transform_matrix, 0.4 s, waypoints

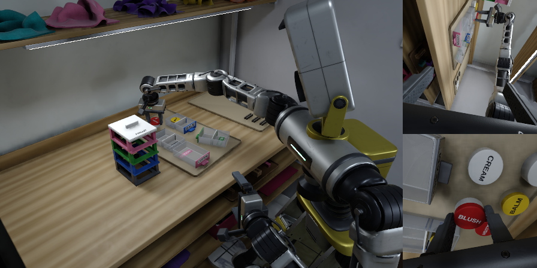R 430 -656 56, -9 -24 -97, 93 -37 0, 46. L 266 -27 146, 0 -99 -17, 0 -17 99, 110. Base. Camera 521 558 738, -21 -82 -53, -97 24 1
right matrix: 0.358 0.929 -0.092 0.430 0.898 -0.370 -0.239 -0.656 -0.256 0.003 -0.967 0.056; gripper: 0.046
left matrix: 1.000 0.000 -0.001 0.266 -0.001 -0.171 -0.985 -0.027 0.000 0.985 -0.171 0.146; gripper: 0.110
base: 0.000 0.000 0.000

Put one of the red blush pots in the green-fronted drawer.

right matrix: 0.642 0.748 -0.166 0.386 0.722 -0.663 -0.195 -0.631 -0.256 0.006 -0.967 0.100; gripper: 0.044
left matrix: 1.000 0.000 -0.001 0.265 -0.001 -0.171 -0.985 -0.027 0.000 0.985 -0.171 0.146
